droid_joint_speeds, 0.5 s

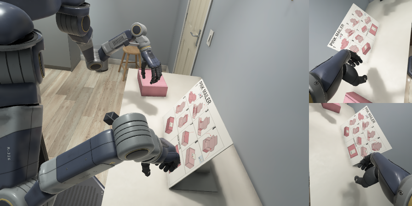R joints 69 37 -51 111 63 -100 -32, 420 -263 203, 1 0 -100, 71 71 1, 30, tips 15 24 124, 21 69 125, 4 69 125, -12 70 122, -27 72 109. L joints 75 40 -58 113 66 -97 -30, 409 267 203, 0 0 -100, -71 71 0, 44, tips 15 -17 124, 21 -76 125, 4 -76 125, -13 -77 121, -27 -79 110. Torso joints 630. Base. Camera 342 -605 660, 11 82 -56, 99 -4 15

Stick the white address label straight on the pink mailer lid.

[0.33, -0.19, 0.07, 0.01, -0.18, 0.15, -0.36, 0.69, 0.000, 0.000, 0.000, 0.000, 0.000, 0.000, 0.000, 0.000, 0.000, 0.000, 0.000, 0.000, 0.000, 0.000, 0.000, 0.00, 0.00, 0.00, 0.00, 0.00, 0.00, -0.01, 0.54, 0.000, 0.000, 0.000, 0.000, 0.000, 0.000, 0.000, 0.000, 0.000, 0.000, 0.000, 0.000, 0.000, 0.000, 0.000, 0.000, 0.000, 0.000, 0.000]
